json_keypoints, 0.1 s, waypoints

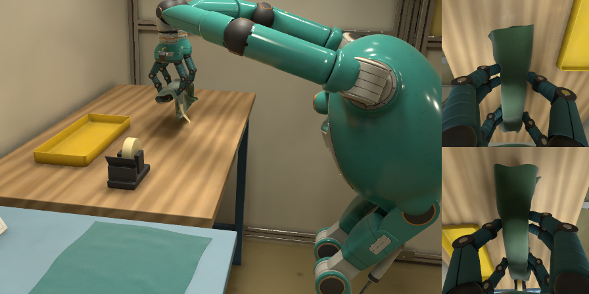R 635 -45 1005, 0 0 -100, -100 0 0, 39, tips 0 -29 145, 12 27 147, -12 27 146. L 637 58 1004, 1 0 -100, 100 0 1, 39, tips 0 26 145, 12 -29 147, -12 -29 147. Base. Camera 225 1432 1364, 16 -92 -36, -98 -18 3
{"right": {"points": [635.2, -45.1, 1125.1, 664.8, -44.6, 1005.1, 605.8, -44.7, 1005.1], "thumb": [0.0, -28.9, 145.3], "index": [11.5, 27.1, 146.6], "middle": [-11.5, 27.2, 146.2]}, "left": {"points": [636.6, 57.4, 1123.9, 666.5, 57.7, 1004.1, 607.9, 57.9, 1003.7], "thumb": [0.0, 26.3, 145.4], "index": [11.5, -29.5, 146.7], "middle": [-11.5, -29.5, 146.6]}, "base": [0.0, 0.0, 0.000]}

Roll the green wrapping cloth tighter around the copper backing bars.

{"right": {"points": [634.1, -45.1, 1126.2, 656.9, -44.9, 1006.3, 612.4, -45.0, 1006.1], "thumb": [0.0, -3.8, 135.8], "index": [11.5, 7.1, 140.6], "middle": [-11.5, 7.6, 140.2]}, "left": {"points": [636.8, 57.0, 1126.4, 659.0, 57.9, 1006.4, 615.2, 57.6, 1006.3], "thumb": [0.0, -0.1, 134.9], "index": [11.5, -8.5, 140.8], "middle": [-11.5, -8.6, 140.6]}, "base": [3.0, 0.0, 0.000]}
